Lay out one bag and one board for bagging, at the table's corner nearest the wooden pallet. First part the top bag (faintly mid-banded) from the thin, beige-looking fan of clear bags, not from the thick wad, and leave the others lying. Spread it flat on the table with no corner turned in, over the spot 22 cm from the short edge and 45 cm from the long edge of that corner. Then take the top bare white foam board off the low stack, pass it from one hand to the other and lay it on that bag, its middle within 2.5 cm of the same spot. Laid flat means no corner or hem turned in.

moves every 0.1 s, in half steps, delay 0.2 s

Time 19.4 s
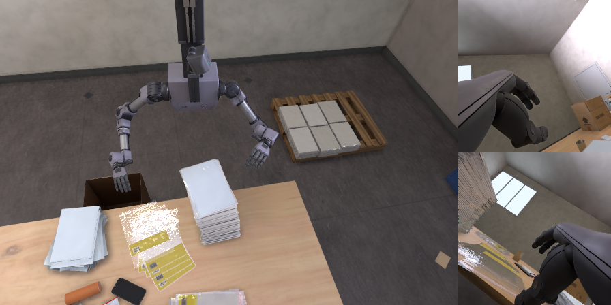C554 R373876453534557425524418448084t515497624i525596625m505596626r485597622l462595607e349851578 L540789443444545431507586550040t515481624i523426626m505425625r487425622l466425609e575848544

R504514490497502500500m500501500
R510532477
R521552462500504500500
R531564452501502501500
R532568451506500503500
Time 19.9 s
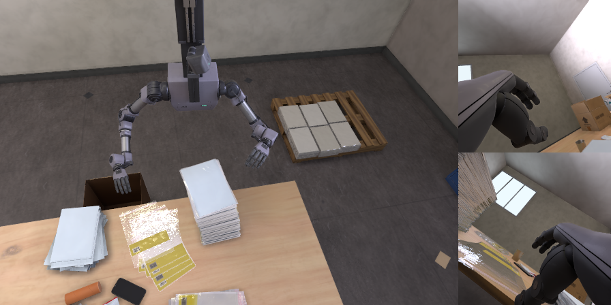C554 R374880450533556424524417449084t515497624i525596625m505597626r485597622l462595607e358859574 L540789443444545431507586550040t515481624i523426626m505425625r487425622l466425609e575848544

R529566451509498502500
R522552461510498504500
R517542470509496502500
R510536480507496501500
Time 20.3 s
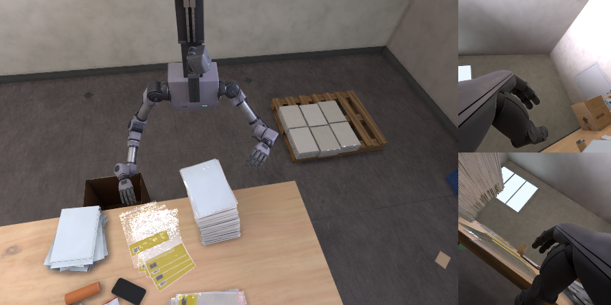C554 R381894439532560427525420446084t515497624i525596625m505597626r485597622l462595607e371867561 L540789443444545431507586550040t515481624i523426626m505425625r487425622l466425609e575848544

R508530486507498501500
R504522490504498501500
R503518494
R501512496
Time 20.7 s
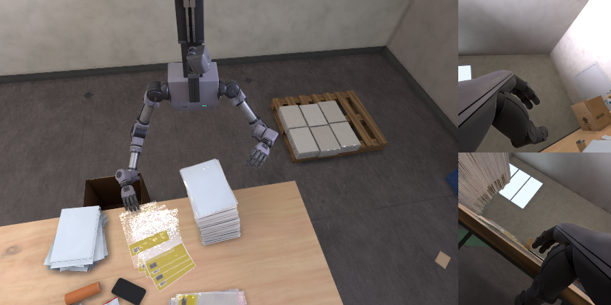C554 R384902435533564431527423442084t515497624i525596625m505597626r485597622l462595607e375868555 L540789443444545431507586550040t515481624i523426626m505425625r487425622l466425609e575848544

R500508500
R500504500
hold
hold
